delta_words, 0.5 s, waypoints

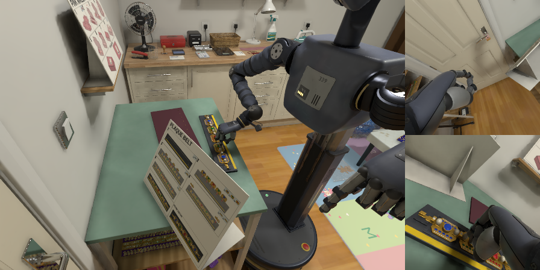R 110 669 767, -27 95 -13, -94 -30 -19, 0, tips 21 44 80, 17 48 125, 6 44 74, -10 40 66, -22 39 59. L 275 304 207, 0 100 0, 93 0 37, 0, tips 33 -78 94, 28 -110 121, 5 -40 64, -10 -38 59, -22 -37 55. Base. Camera 718, 2 62 78, 100 -3 0

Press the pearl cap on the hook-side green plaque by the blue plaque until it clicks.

R left 1 down 14 tipaway 0t500500500i500500500m500500500r500500500l500500500 L left 1 down 1 near 1 tipaway 0t500500500i500501500m500500500r500500500l500500501 B500500500
